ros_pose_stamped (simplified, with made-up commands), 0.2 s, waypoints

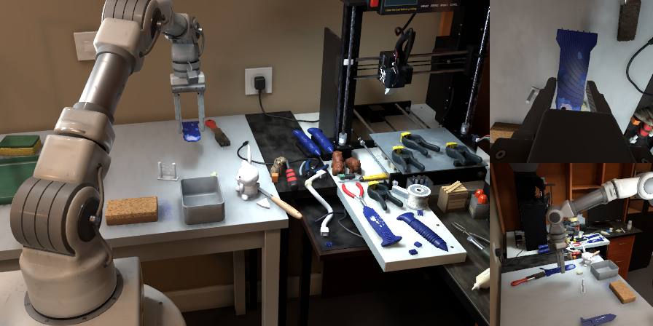R 582 -229 97, -7 0 -100, 0 -100 0, 44. Camera -650 -163 675, 86 -14 -49, -17 -99 -1
pose: {position: {x: 0.5818, y: -0.2289, z: 0.0969}, orientation: {x: -0.999, y: 0.000, z: 0.037, w: 0.001}}
gripper: {position: 0.0436}

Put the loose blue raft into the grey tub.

pose: {position: {x: 0.5230, y: -0.2287, z: 0.1205}, orientation: {x: -0.997, y: 0.000, z: 0.083, w: 0.001}}
gripper: {position: 0.0415}
